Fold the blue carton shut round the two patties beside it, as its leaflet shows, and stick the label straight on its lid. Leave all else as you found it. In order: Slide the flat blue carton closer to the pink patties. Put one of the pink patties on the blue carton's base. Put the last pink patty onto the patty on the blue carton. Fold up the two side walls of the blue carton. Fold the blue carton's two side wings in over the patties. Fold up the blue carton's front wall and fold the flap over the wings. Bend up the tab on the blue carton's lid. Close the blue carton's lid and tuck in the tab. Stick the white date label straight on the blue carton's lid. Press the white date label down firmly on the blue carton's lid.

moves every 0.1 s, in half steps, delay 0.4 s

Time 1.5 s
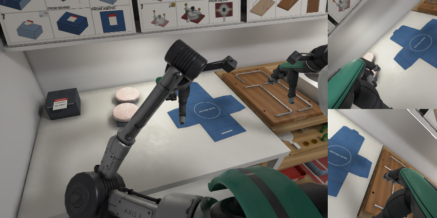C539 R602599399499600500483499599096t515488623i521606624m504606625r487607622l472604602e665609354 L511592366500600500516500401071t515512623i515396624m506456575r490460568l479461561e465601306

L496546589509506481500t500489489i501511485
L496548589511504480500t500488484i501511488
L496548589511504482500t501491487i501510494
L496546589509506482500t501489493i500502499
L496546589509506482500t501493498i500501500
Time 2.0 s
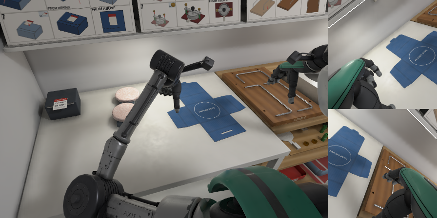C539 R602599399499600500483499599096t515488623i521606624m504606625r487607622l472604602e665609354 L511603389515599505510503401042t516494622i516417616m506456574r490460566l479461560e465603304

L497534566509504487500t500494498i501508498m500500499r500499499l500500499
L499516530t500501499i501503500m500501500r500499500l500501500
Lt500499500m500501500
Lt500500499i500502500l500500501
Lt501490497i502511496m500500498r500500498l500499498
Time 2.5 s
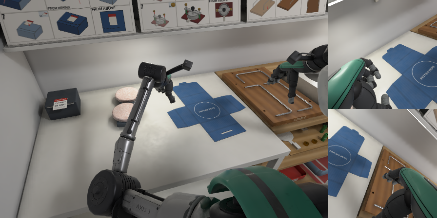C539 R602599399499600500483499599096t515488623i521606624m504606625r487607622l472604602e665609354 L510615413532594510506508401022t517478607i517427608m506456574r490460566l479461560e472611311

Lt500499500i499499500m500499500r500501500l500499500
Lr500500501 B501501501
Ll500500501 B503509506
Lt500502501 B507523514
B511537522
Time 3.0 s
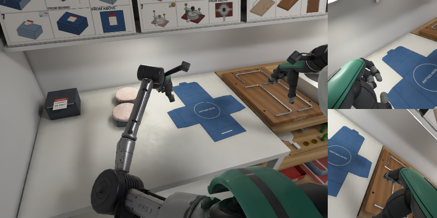C539 R602599399499600500483499599096t515488623i521606624m504606625r487607622l472604602e665609354 L510616415533594512506510401011t517473604i518437605m506457573r490459565l479461559e474612312

B515546528
B516552532
L500500500 B516552532
B514547529
B511537524
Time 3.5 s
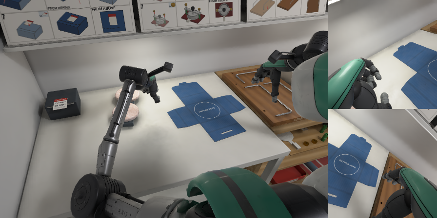C539 R583599401499600500478499598096t515488623i521606624m504606625r487607622l472604602e652609359 L491616412532594513511510401018t517476606i517430607m506456574r490460566l478461560e463612309

B508524516
B504510507
hold
hold
hold
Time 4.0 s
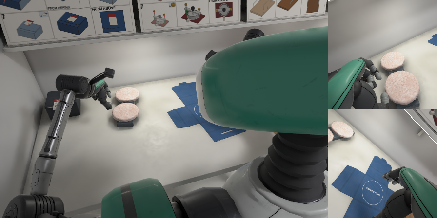C539 R543599402500600500468500595096t515488623i521606624m504606625r487607622l472604602e615609368 L450617404532593517521510403018t517476606i517430607m506456574r490460566l478461560e432612298

hold
hold
hold
hold
hold
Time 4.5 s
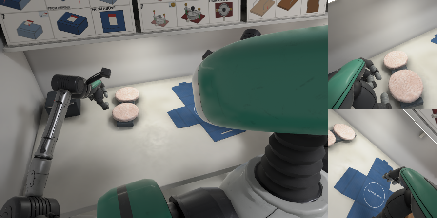C539 R542598403499600500468499595096t515488623i521606624m504606625r487607622l472604602e611609369 L449616404531594517522510403018t517476606i517430607m506456574r490460566l478461560e429612297

hold
R501532529500498500500e534492494
R503566558500496500500e560486485
R509578569e551496482
R507578569503496501500
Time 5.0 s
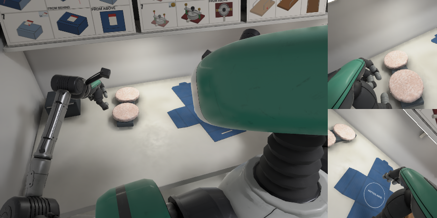C539 R542599403499600500468499595096t515488623i521606624m504606625r487607622l472604602e611609369 L449616404531594517522510403018t517476606i517430607m506456574r490460566l478461560e429612297

R504578568
R504578568502496499500
R507578569502496499500e494528487
R506574565
R504548539503498501500
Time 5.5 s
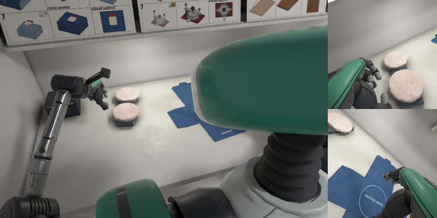C539 R542616418500600501464499593096t515488623i521606624m504606625r487607622l472604602e620608366 L449616404531594517522510403018t517476606i517430607m506456574r490460566l478461560e429612297

R502516514
hold
hold
R502524499
R503546501500502500500
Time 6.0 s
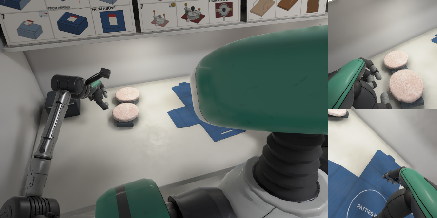C539 R543633432500600501462499592096t515488623i521606624m504606625r487607622l472604602e619614364 L449616404531594517522510403018t517476606i517430607m506456574r490460566l478461560e429612297

R503544501
R497528497
R486514483502502499500
R473508467500504500500
R466508456497506499500
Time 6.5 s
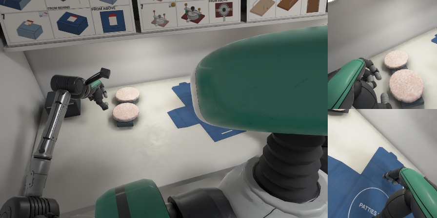C539 R544639433500600501462499593096t515488623i521606624m504606625r487607622l472604602e620616362 L449616404531594517522510403018t517476606i517430607m506456574r490460566l478461560e429612297

R463508455497506499500m501498501
R462508453497504499500m501497501
R462506453498504501500t502500500
R462508453498506501500m502496501
R462508453497506499500t503500500m502496501
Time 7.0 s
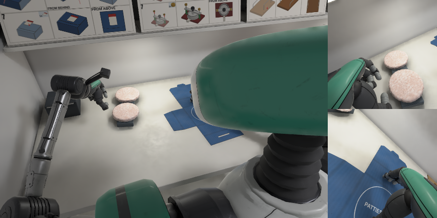C539 R538641426500600503466497594096t514488623i521606624m503609625r487607622l472604602e618619361 L449616404531594517522510403018t517476606i517430607m506456574r490460566l478461560e429612297

R462506453497506499500m501495501
R466504456t503500500m501495501
R479494473497502499500m501495501e485498507
R493480490m501495501
R500450500m500499501
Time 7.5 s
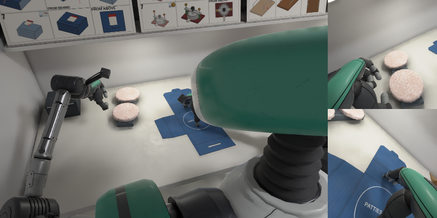C539 R529641414500600503471497596096t514488623i521606624m504609625r487607622l472604602e612622361 L449616404531594517522510403018t517476606i517430607m506456574r490460566l478461560e429612297

R500428500t499500500m499502500
R499448498
Rm499502499
R500498500
hold
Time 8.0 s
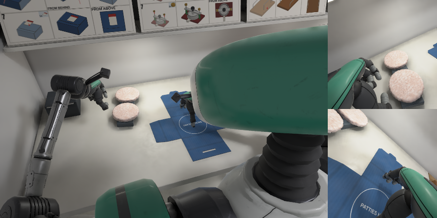C539 R525633410500600502473498596096t517488623i521606624m505604626r487607622l472604602e608621363 L449616404531594517522510403018t517476606i517430607m506456574r490460566l478461560e429612297

hold
hold
hold
hold
hold
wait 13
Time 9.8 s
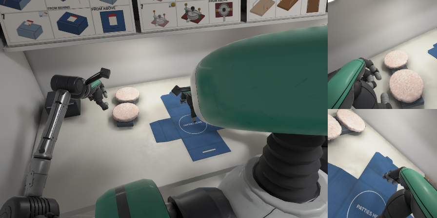C539 R525629410500600502472498596096t515487623i521606624m504606625r487607622l472604602e606619364 L449616404531594517522510403018t517476606i517430607m506456574r490460566l478461560e429612297

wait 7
Rm500499500
Ri499500500m500488501r500494501l500499501
Ri497500500m501457488r500467498l502482507
Ri495500499m502443464r502439474l505451500
Rm502458455r502446453l507438474
Rm502482467r504472453l505458452
Ri499503499r502494475l503486463
Rm500498493r500499492l500502483
Rr500500495l501501494
Rm500500497r500501495
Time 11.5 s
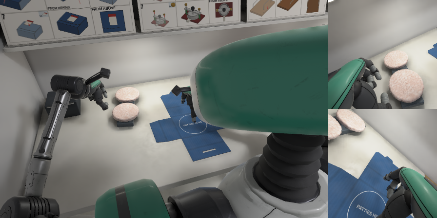C539 R525629410500600502472498596073t515487623i516603625m505548592r489546596l476552600e606619364 L449616404531594517522510403018t517476606i517430607m506456574r490460566l478461560e429612297

hold
Rr500500499
hold
hold
hold
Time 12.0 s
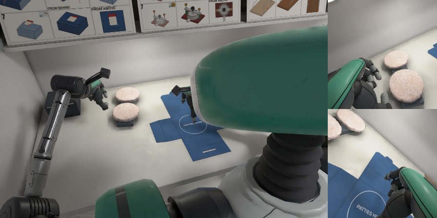C539 R525629410500600502472498596072t516488623i516606624m506543575r490540567l479539560e606619364 L449616404531594517522510403018t517476606i517430607m506456574r490460566l478461560e429612297

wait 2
R457500511499502511500t500508502i500498501 L494514508
R413502523500502521500t499514502i499492502 L488530516
R395504526499502523500t500515500i500489502 L486540521
R395504526501502525500t500512495i500488501 L486538521
R397504526501502525500t500510489i500489495 L487536519
R399504525501504525500t501511484i500491490e435494499 L487536519
R397502526502504527500t501509487i501490483e436490497 L485536519
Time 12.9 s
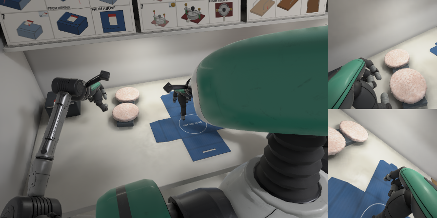C539 R513630413491600501474496596059t515498625i515600625m506543574r490540566l479539560e600620365 L447620406531594517522510403018t517476606i517430607m506456574r490460566l478461560e430613297

R403502524501502525500t501511493i501490487 L487534519
R439502513501502516500t500509498i501490493 L493520511
R478500503t500504499i500497498 L499506503
Rt500501499i500496499
Ri500496500
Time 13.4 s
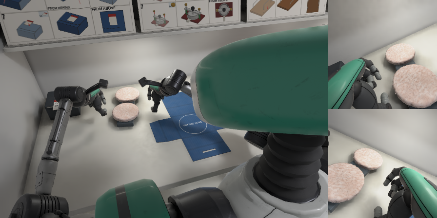C539 R484631420469595501477491597030t517516608i516580612m506543574r490540566l479539560e581619365 L443630412531593517522510403018t517476606i517430607m506456574r490460566l478461560e433615300

Rt500501500
Rt500498500i500499500
Rt500504499i501495498m500500499r500500498l500501499 L500498500e492492496
Rt500501500i500498499m499500500r500500499l500501500 Le481478493
Rt501505499i501495499m500500498r500500498l500500499 Le476468491
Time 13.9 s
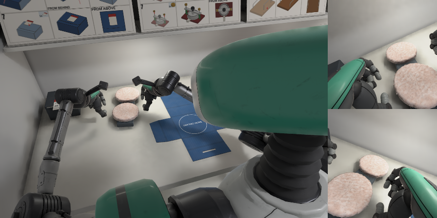C539 R479630421465593502478490597020t517522606i517571608m506543574r490540566l479539560e576618364 L443632413531594517522510403018t517476606i517430607m506456574r490460566l478461560e433615300

Rt500499501i499503501m500500501r500500501l500500501 L498496501e476466491
Le479468492
hold
Rt500499500i500501500
hold
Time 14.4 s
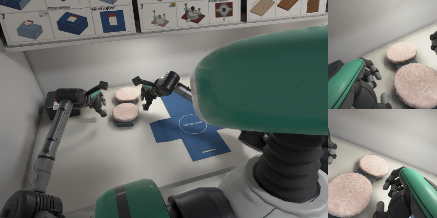C539 R479630421465593502478490597014t517526606i518566607m506543573r490540565l479539559e576618364 L443632413531594517522510403018t517476606i517430607m506456574r490460566l478461560e430611299

hold
Re506490506
Re516478518
Re522470523
R503500501e519470521
Re512480513
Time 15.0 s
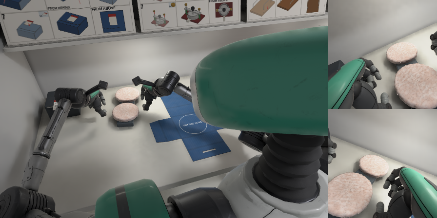C539 R479631421465593502478490597018t517524606i517570607m506543575r490540566l479539560e576618364 L443632413531594517522510403018t517476606i517430607m506456574r490460566l478461560e427607298

hold
hold
hold
R497520497 L507520496
R494542494 L514542491
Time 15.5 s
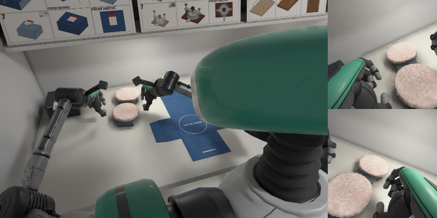C539 R479631421465593502478490597018t517524606i517570607m506543575r490540566l479539560e580612369 L443632413531594517522510403018t517476606i517430607m506456574r490460566l478461560e428607298

R494548494 L513548494
R492536496 L510536499
R486520496 L513520502
R481508493 L518506505
R479500494 L520500504
R482498495 L520498504
